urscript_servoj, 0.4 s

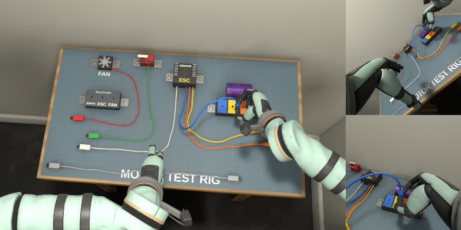R joints 106 72 -77 102 -126 56 -102, 666 -140 81, 15 55 -82, 97 -24 2, 3, tips 16 27 91, 16 47 92, 6 38 52. L joints 142 61 -86 122 121 -100 123, 472 54 157, 0 0 -100, -100 0 0, 81, tips 13 10 103, 18 -89 104, 3 -90 105. Torso joints 112. Base. Camera 343 9 979, 31 1 -95, 3 -100 -1
servoj([1.8474, 1.2581, -1.3489, 1.7857, -2.1997, 0.9702, -1.7821]) # right
rq_move(246) # right
set_thumb([0.016, 0.027, 0.091]) # right
set_index([0.016, 0.047, 0.092]) # right
set_middle([0.006, 0.038, 0.052]) # right
servoj([2.4779, 1.0579, -1.4958, 2.1267, 2.1050, -1.7491, 2.1533]) # left
rq_move(0) # left
set_thumb([0.013, 0.010, 0.103]) # left
set_index([0.018, -0.089, 0.104]) # left
set_middle([0.003, -0.090, 0.105]) # left
set_torso([0.112])
set_base([0.000, 0.000, 0.0000])

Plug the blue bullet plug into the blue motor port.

servoj([1.6427, 1.2400, -1.2365, 1.7716, -2.2799, 0.6965, -1.5308]) # right
rq_move(255) # right
set_thumb([0.017, 0.035, 0.087]) # right
set_index([0.017, 0.040, 0.088]) # right
set_middle([0.006, 0.037, 0.053]) # right
servoj([2.4785, 1.0583, -1.4958, 2.1275, 2.1057, -1.7494, 2.1538]) # left
set_base([0.000, 0.000, 0.0002])
